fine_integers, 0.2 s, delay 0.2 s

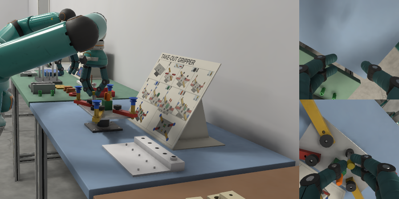R 453 -61 984, 0 1 -100, -78 63 0, 4, tips 0 -11 145, 12 10 147, -12 10 147. L 392 335 1005, 0 0 -100, -78 -63 0, 41, tips 0 30 145, 12 -29 146, -12 -29 146. Base. Camera 250 -1367 1217, 29 94 -19, 96 -29 5
45321,-6098,98408,-13526,28275,61,414,0,-1122,14523,1151,1006,14661,-1152,996,14660,39165,33458,100479,-28334,13563,73,4136,0,2978,14533,1151,-2883,14621,-1152,-2853,14639,0,0,0

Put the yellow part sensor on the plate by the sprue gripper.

45365,-6242,98046,-13541,28302,436,0,0,-469,14254,1151,516,14482,-1152,499,14479,39176,33462,100477,-28336,13561,74,4119,0,2932,14581,1151,-2903,14620,-1152,-2788,14665,6,4,0
